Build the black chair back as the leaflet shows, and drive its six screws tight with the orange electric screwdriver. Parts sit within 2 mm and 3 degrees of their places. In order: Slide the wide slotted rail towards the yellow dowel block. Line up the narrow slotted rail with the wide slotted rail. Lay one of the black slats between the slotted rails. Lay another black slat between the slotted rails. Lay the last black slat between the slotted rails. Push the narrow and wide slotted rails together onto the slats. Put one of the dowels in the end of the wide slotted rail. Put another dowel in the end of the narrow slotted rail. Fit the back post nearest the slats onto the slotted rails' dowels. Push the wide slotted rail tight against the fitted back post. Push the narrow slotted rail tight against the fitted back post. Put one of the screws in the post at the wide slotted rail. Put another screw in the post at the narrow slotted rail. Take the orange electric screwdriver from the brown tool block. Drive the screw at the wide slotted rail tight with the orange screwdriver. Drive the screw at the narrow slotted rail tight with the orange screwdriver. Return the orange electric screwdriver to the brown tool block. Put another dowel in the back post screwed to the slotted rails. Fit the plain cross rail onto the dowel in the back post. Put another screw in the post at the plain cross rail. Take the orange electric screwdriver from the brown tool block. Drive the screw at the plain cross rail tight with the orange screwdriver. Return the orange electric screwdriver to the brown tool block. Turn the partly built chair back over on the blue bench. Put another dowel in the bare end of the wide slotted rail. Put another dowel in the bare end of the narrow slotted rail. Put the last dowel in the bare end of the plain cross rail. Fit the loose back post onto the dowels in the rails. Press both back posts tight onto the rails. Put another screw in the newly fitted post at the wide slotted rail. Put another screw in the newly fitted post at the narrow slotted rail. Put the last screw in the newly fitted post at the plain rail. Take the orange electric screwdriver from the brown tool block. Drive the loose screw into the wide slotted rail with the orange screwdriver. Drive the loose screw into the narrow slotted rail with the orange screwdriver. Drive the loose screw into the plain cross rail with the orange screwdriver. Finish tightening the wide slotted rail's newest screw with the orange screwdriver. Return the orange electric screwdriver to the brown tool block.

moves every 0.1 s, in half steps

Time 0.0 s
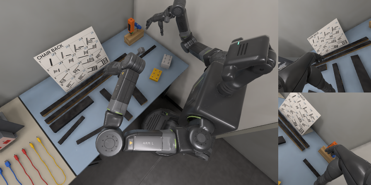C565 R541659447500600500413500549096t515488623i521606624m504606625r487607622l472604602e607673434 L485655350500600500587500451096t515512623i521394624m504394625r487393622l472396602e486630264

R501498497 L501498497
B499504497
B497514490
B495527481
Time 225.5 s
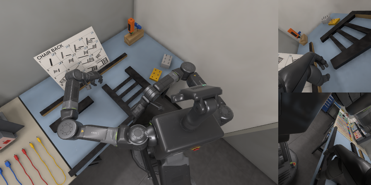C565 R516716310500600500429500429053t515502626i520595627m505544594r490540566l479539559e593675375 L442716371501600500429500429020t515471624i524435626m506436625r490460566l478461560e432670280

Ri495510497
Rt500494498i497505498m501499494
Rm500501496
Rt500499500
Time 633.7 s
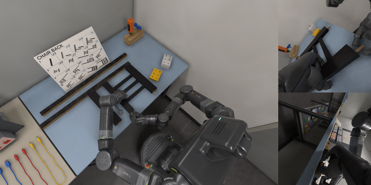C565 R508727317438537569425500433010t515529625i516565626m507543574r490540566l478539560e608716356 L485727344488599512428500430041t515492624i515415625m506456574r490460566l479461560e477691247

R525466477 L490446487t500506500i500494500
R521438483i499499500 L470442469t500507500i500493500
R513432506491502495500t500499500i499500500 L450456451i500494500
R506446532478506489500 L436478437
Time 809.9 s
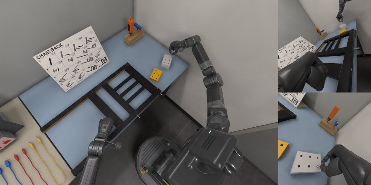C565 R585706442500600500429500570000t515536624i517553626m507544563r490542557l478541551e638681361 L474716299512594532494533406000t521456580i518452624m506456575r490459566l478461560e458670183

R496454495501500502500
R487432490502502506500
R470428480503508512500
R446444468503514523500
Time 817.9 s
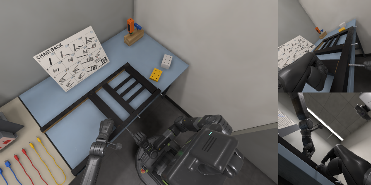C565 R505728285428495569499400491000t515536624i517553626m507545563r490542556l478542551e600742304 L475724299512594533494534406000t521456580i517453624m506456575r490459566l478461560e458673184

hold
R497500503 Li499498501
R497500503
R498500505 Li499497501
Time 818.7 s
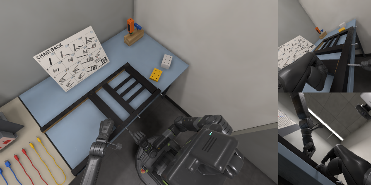C565 R504728286428495569499400491000t515536624i517553626m507545563r490542556l478542551e600742305 L475723298512593533494534406000t521456580i517452625m506456575r490459566l478461560e458673184

hold
hold
hold
R494500507
R490500513
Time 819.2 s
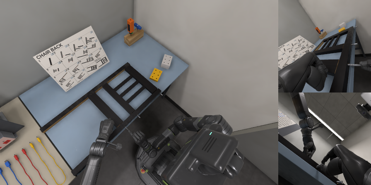C565 R503728287428495569499400491000t515536624i517553626m507545563r490542556l478542551e600742305 L475723298512593533494534406000t521456580i517452625m506456575r490459566l478461560e458673184

R487498516
R487498516
R486500514
R486500514 Li500499500
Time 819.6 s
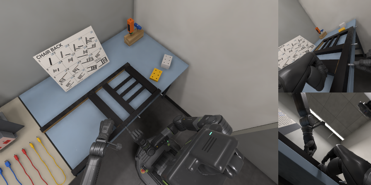C565 R501728290428495569499400491000t515536624i517553626m507545563r490542556l478542551e598741306 L475723298512593533494534406000t521456580i517452625m506456575r490459566l478461560e458673184

Rt500508497r500501500
hold
hold
Li499500500
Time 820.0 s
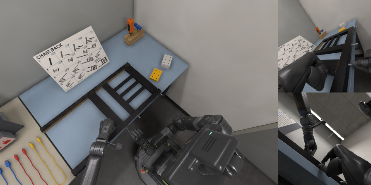C565 R500728290428495569499400491000t515536624i517553626m507545563r490543556l478542551e597741306 L475723299512593534494534406000t521456580i517451624m506456575r490459566l478461560e458673184

Rt501506498i501495498 L502514499
Rt500502499i500498499 L500506500
Rt500499500i500501500 L501494502i500501500
Rt500499500i500501500 L499476503i500502499
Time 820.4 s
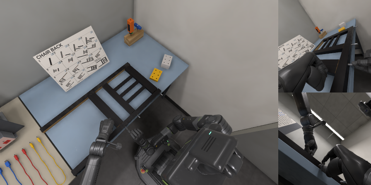C565 R500728291428495569499400492000t514535624i516554626m507545563r490543556l478542551e598741306 L475723299512594532494533406000t521456580i517451625m506456575r490459566l478461560e458673184

R501498502t500498500i500502500 L501460502i500501500
Rt500498500i499502500 L503458501
Rt500494500i499507500m500500502r500499501l500499501 L504468500
Rt501491501i499511500r500500503 L503482501
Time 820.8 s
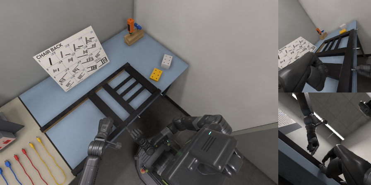C565 R500728291428495569499400491003t514533624i516557626m507545563r490543556l478542551e597741306 L474716299512594532494533406000t521456580i517452625m506456575r490459566l478461560e458670184

Rm500499507r500498506l500499504
Rt500497500m500498508r500499503l501499503
Rt500501500r500497504l501499506 L502498499
Rm499501503r500499505
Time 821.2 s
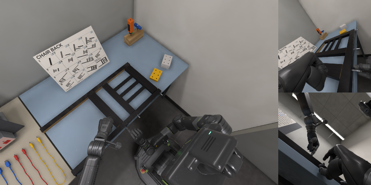C565 R500728291428495569499400491013t515527624i515567626m507543571r490540562l479540556e597741306 L474715299512594532494533406000t521456580i517452625m506456575r490459566l478461560e458670184

Rt500501500m499500502l500499504
Rm500500502r500500502l500500502
R504500499m500500502r500500501
hold
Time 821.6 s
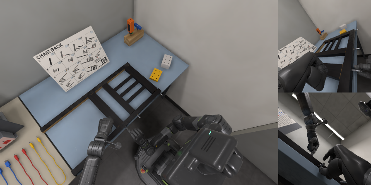C565 R500728291428495569499400492012t515528624i515567626m506544573r490540566l479539559e598741306 L474715299512594532494533406000t521456580i517452625m506456575r490459566l478461560e458670184

Rm500500501
hold
hold
R516494487 L494486490494500507500
R528484474 L483472479491502514500
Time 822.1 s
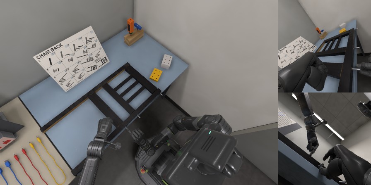C565 R502728289428495569499400492012t515528624i515567626m506543574r490540566l479539559e598741306 L473714297509595530493530405000t521456580i517452625m506456575r490459566l478461560e458670183

R532458472 L477456468485502521500
R526432483502500499500t500497500i500502500 L472450462482502524500e504462483
R523412504505502496500t500491500i500508500e510496526 L469446459481504527500
R520400524508504493500t500486500i500513500e510490537 L466446458479504528500
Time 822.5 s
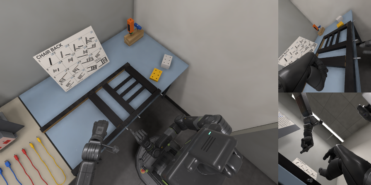C565 R507713287429496570496401490020t515522624i515571626m506543574r490540566l479539559e602742308 L466704288492598518486517402000t521456580i517452625m506456575r490459566l478461560e459663179

R519398542513506489500t500485500i499515500e513486544 L469446459478504526500
R518402551516508487500e514486546 L471450460479502523500
R519408559518510486500e515484548 L477462468484502519500
R519412564516510487500i500502500e515480550 L484474481490502513500
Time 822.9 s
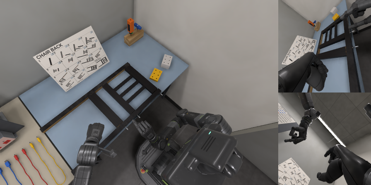C565 R511693298433495574485403480038t515510624i515584626m506543574r490540566l479539559e605739317 L459695280477597506483502402000t521456580i517452625m506456575r490459566l478461560e460658177

R519420574517510484500t500499500e518474557 L492486490494500507500
R518430583519510484500e524466566 L499494498497500503500
R517448592519510484500e533460573
R518460600517510484500e544450577
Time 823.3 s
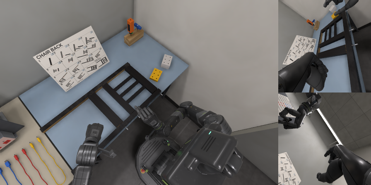C565 R514680316437493578471410469040t515509624i515584626m506543574r490540566l479539559e610732330 L458694280475597504483500402000t521456580i517452625m506456575r490459566l478461560e460657177

R515476604517510483500
R514484606517510483500 L502498499
R513490609517510484500
R514492611517510484500e563430557
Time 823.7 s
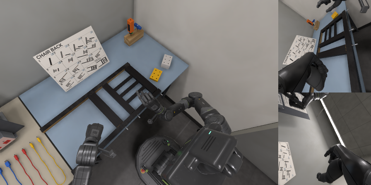C565 R517677339442491581458418461040t515509624i515584626m506543574r490540566l479539559e623719345 L458694280475597504483500402000t521456580i517452625m506456575r490459566l478461560e460657177

R512492607517510484500e558428548
R513490609517510484500
R515490608515510483500
R514492606515510483500
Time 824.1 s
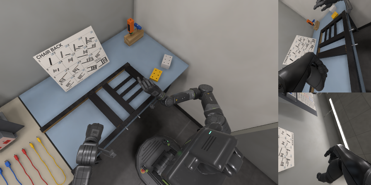C565 R520676359446488583447428456040t515509624i515584626m506543574r490540566l479539559e634705353 L458694280475597504483500402000t521456580i517452625m506456575r490459566l478461560e460657177

R512492607517510483500
R512492607517510483500e530450516
R513490609517510484500e525454514
R512492607517510484500
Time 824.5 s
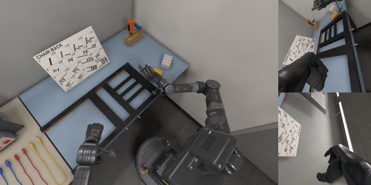C565 R523674385451483586434443451040t515509624i515584626m506543574r490540566l479539559e641695356 L458694280475597504483500402000t521456580i517452625m506456575r490459566l478461560e460657177

R513492609517510483500
R512492607517510483500
R514490604517510484500
R512492601516508485500
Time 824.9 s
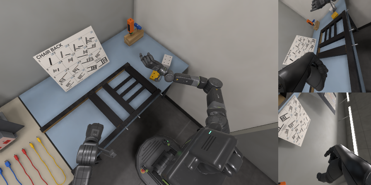C565 R525672408455478587424458450040t515509624i515584626m506543574r490540566l479539559e642690357 L458694280475597504483500402000t521456580i517452625m506456575r490459566l478461560e460657177

R509492578512506487500
R508494553507506491500
R505496524505504496500
hold
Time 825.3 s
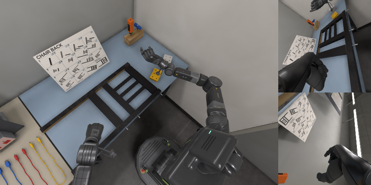C565 R527671418457476587421465451040t515509624i515584626m506543574r490540566l479539559e640689359 L458694280475597504483500402000t521456580i517452625m506456575r490459566l478461560e460657177

R501498497500500500500
hold
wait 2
R501496497 L501498497
R499496496
